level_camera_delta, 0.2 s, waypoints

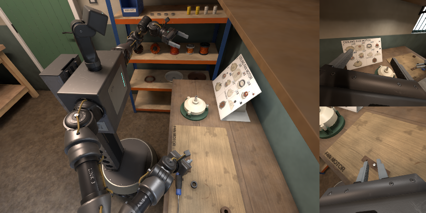R 112 766 338, 57 68 47, 64 0 -77, 24. L 126 421 958, 85 22 -48, -52 13 -85, 110. Base. Camera 1628, -3 73 68, 100 4 0

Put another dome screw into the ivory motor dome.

R498504497500500500500 L500500500 B500500500
